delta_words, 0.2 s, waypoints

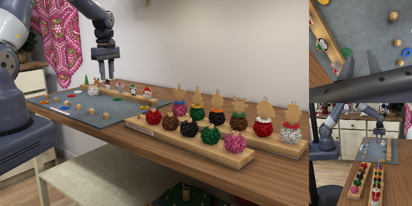R -201 221 1126, -1 100 -1, -71 -1 -70, 30. Base. Camera 348, -1 29 96, 100 3 0

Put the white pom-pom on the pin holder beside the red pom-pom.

R left 28 up 2 away 44 tipaway 0 B500500500
